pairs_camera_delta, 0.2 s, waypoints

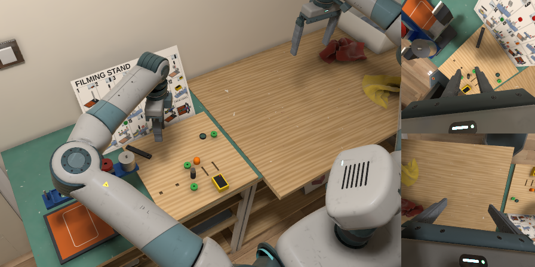R 385 -309 1283, -2 65 76, -90 33 -30, 128. L -130 -5 1153, -2 65 76, 5 -76 65, 42. Camera 1123, 2 -64 -76

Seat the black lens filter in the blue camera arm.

R: position x=+0 y=+0 z=+0 rotation rx=+0.0 ry=+0.0 rz=-0.1 | L: position x=+34 y=-2 z=+60 rotation rx=+0.6 ry=-0.7 rz=-0.6
